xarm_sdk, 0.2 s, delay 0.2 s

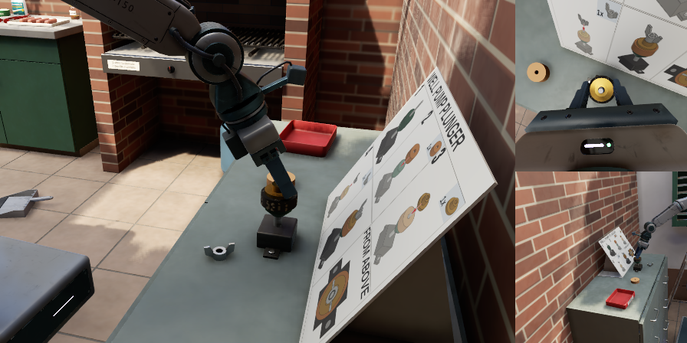R 506 271 108, 40 24 -89, 52 -86 0, 44. Camera 656 -344 432, -27 86 -44, 95 30 2
arm.set_servo_cartesian([506.0, 271.3, 108.5, -179.9, -27.5, 31.2])
arm.set_gripper_position(339)

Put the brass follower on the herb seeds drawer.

arm.set_servo_cartesian([505.8, 272.0, 118.9, -180.0, -27.5, 31.2])
arm.set_gripper_position(260)
